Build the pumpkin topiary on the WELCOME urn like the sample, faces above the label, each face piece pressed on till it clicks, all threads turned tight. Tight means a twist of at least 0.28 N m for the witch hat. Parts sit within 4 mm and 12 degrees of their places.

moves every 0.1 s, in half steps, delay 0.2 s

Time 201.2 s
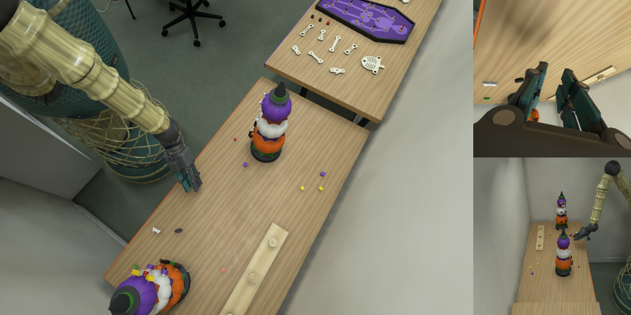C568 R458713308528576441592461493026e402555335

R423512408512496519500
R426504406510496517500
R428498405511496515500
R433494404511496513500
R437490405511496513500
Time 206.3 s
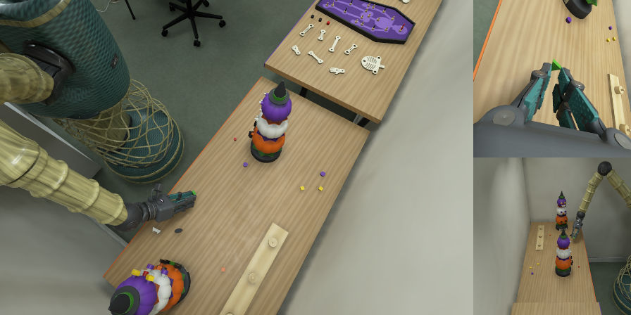C568 R456719297567564536567468433014e385567302

R556492575538528472500e463586415
R552492576536528472500e481592425
R549490578534528471500e497598436
R547490579533530473500e516604444
R541492576530528476500e529600458
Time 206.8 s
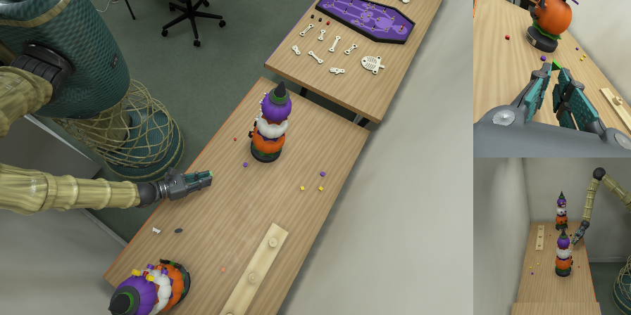C568 R471717317589531533540480410014e375586280

R537492570528526478500e544596471
R533490570527524480500e569578496
R532490572527524480500e587572513
R531490575526524479500
R531490575526526479500
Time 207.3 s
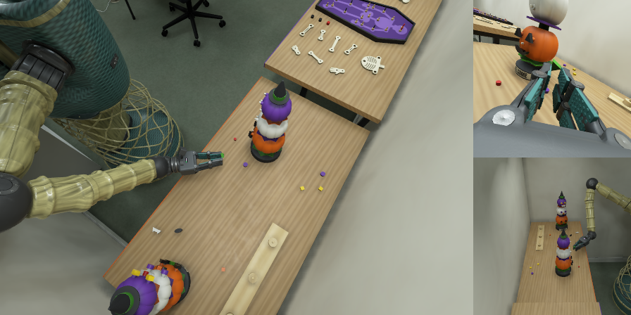C568 R482714336599505514514500401014e386610271

R531490575525524481500
R536490583527524480500
R539488586530524478500
R544488583527524480500
R550490574525520483500
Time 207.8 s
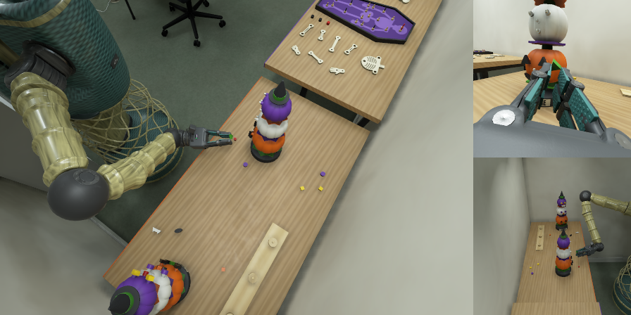C568 R491712357598486489493524403014e412631280

R557490553520514486500e551568543
R561492527515510489500e518574512
R542496506508506494500e496556491
Re487532485
hold
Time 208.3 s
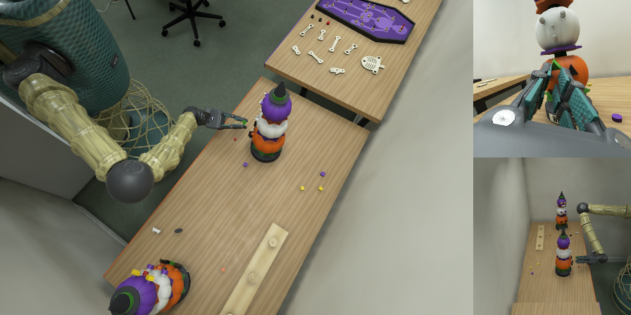C568 R506709371593477470482544412014e430651293

hold
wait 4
R500500500
R500500498
hold
R500500500
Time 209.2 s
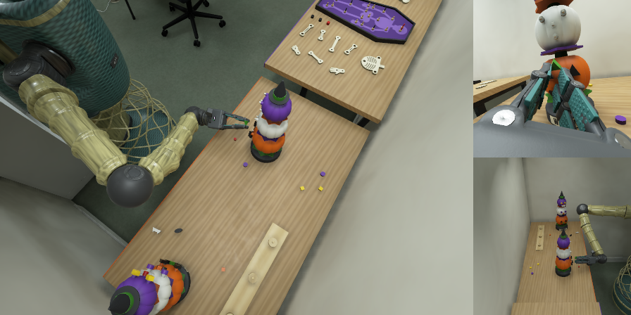C568 R507709371593477471483544412014e428655291

hold
hold
R488500505
R476500513500496500500
R467500519501482502500e474506473
R463498524501464504500e450490451
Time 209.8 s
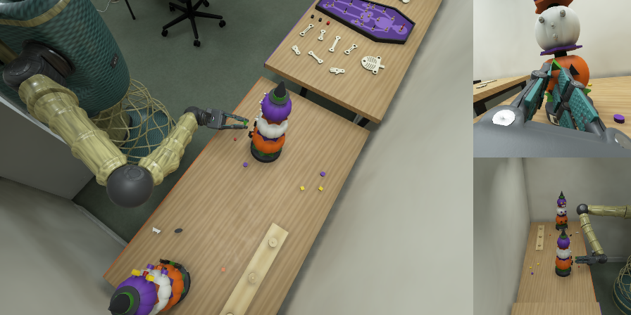C568 R505709372593477471483544412014e428655291

R459500523499452506500
R461498526498446508500
R459500527496444509500
R457500525494444509500
R456502522494444509500
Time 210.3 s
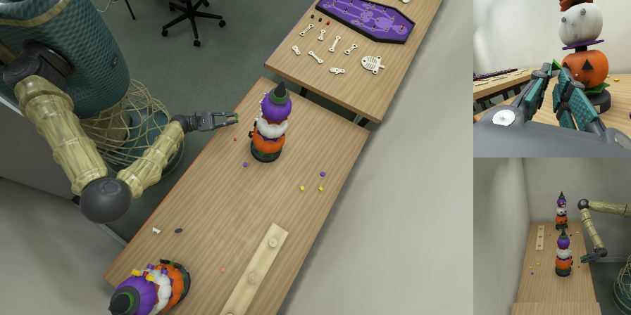C568 R496709377598481501510544411014e416651281

R454502522492444506500
R452502521490444506500
R450502519488446505500
R451504515488450507500
R452504511487454509500
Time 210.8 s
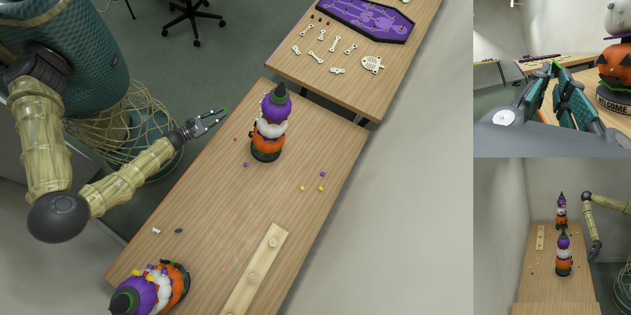C568 R483710384584490554553540425014e397640269

R455504506489458510500
R456506504489462512500e479450501
R459508500487464511500
R459506498485464513500
R454506493482462516500
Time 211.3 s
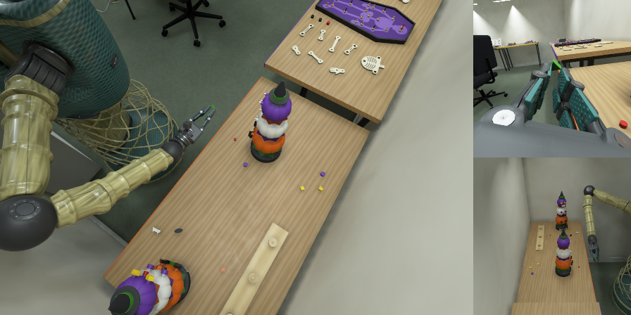C568 R470711386558503582574540446014e385630265

R450508486479460520500e539372567
R450510478474458521500
R449512471470458522500
R447512463466460523500
R450512453462460522500
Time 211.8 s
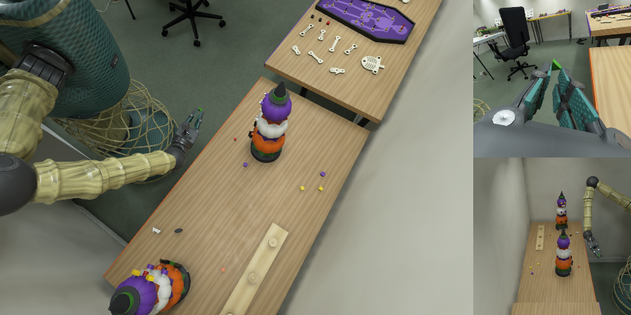C568 R457713381524526594583545466014e392603278

R451512447460460521500
R453512439456462520500
R453512431453464517500
R454508427451466515500
R458508420450468511500
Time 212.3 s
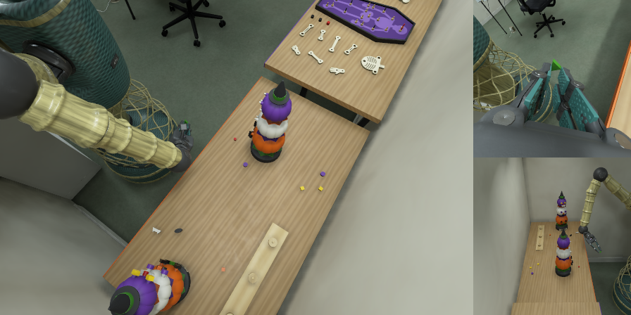C568 R443716367486558580583551478014e405573310

R461508414449468506500
R461508406450470502500
R462506400451472498500
R464502395452474493500
R465500391455474489500
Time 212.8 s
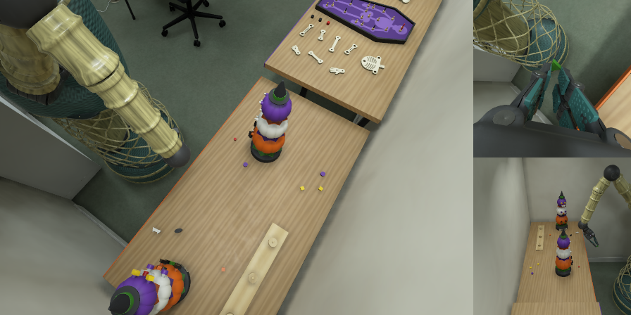C568 R433718347465582545586548479014e414559344

R466498385460476488500
R469498381464478487500
R472496378469480484500
R472494378473482483500
R472494376477484484500
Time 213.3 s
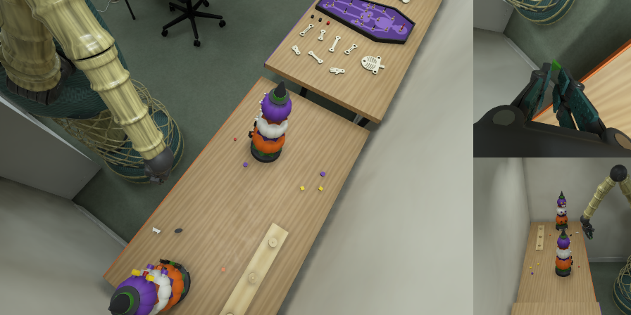C568 R423718314470595502594530485014e415555360

R473494372481486485500
R475494373483488486500
R477494373485488486500
R479494376487488487500
R479496374489490487500
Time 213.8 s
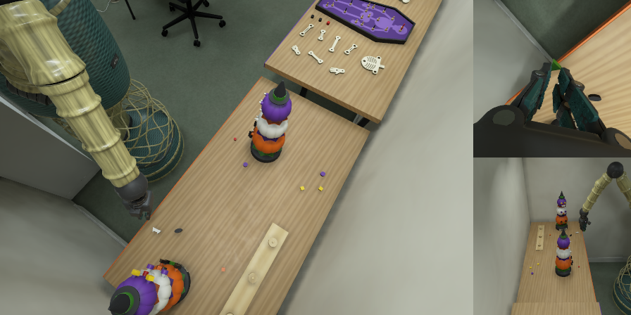C568 R415717281484597483599515493014e408554347

R478502371490492489500
R479506374492492490500
R481516380492492490500
R482528389494492490500
R488544423496494493500
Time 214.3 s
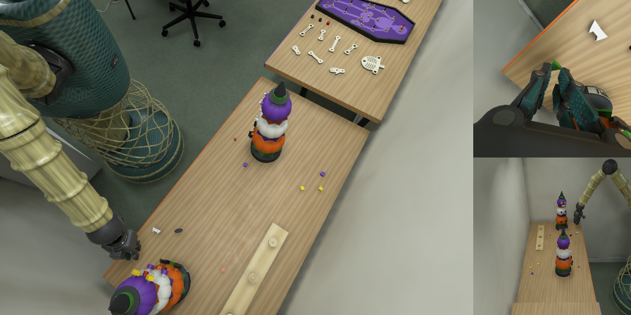C568 R409718247496597475600505501014e395557322

R495556460
R501546488
R500528498496500499500
R500510502
hold
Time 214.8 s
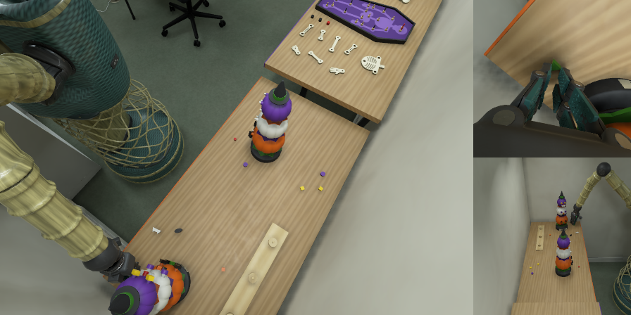C568 R407729233500596473600501504014e390567304

hold
R500500502500500500513
hold
hold
hold
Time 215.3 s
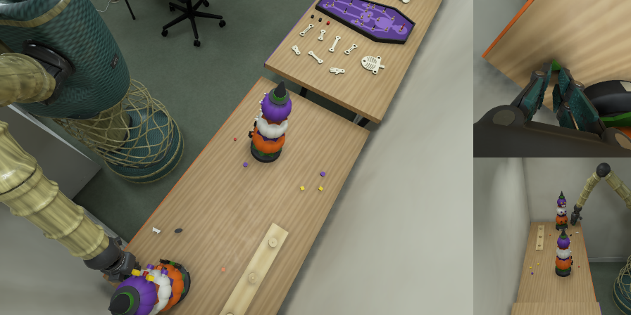C568 R407731233501596472600500504019e391568303

R500494500
R500484500
R501470506496498499500
R500458518488496499500
R501454521478496499500
